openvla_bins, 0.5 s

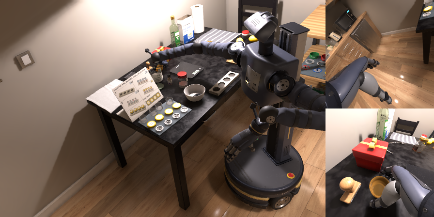R -32 -323 2209, -22 54 82, 65 -54 53, 80, tips 15 -1 124, 22 94 125, 4 94 125, -12 95 121, -27 94 107. L 330 189 1204, 15 78 61, 98 -21 3, 96, tips 15 12 123, 21 -106 124, 4 -106 125, -13 -107 122, -28 -104 102. Base. Camera 1875, -15 -78 -61

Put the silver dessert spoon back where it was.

125 114 117 128 128 128 212 128 129 128 128 128 128 128 128 128 128 128 128 128 128 128 128 128 128 128 128 128 255 128 128 128 128 128 128 128 128 128 128 128 128 128 128 128 128 128 128
